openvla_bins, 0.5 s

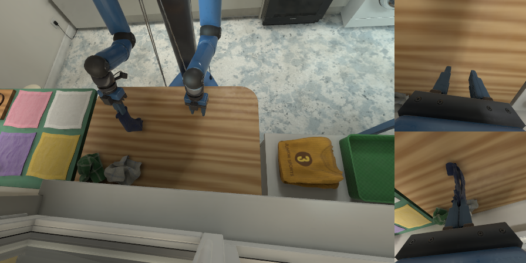R -343 -93 800, 4 60 80, 96 21 -21, 6. L 5 -95 847, 9 44 89, 96 19 -19, 44. Base. Camera 1028, -12 -32 -94

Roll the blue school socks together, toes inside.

163 144 155 143 134 115 8 128 128 128 128 128 128 118 128 128 128
